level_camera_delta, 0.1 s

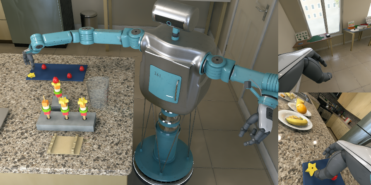R -639 911 1397, -8 99 -7, -70 0 71, 58, tips 15 10 125, 21 83 125, 4 83 125. L 399 703 645, -49 87 -6, -13 -1 99, 14, tips 15 -27 124, 15 -67 125, 7 -44 74. Base. Camera 991, 2 62 79, 100 -4 0

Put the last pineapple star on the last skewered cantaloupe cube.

R500500503500500500501t500500500i500500500m500500500 L500497503500500500501t500500500i500501500m500500500 B512508501
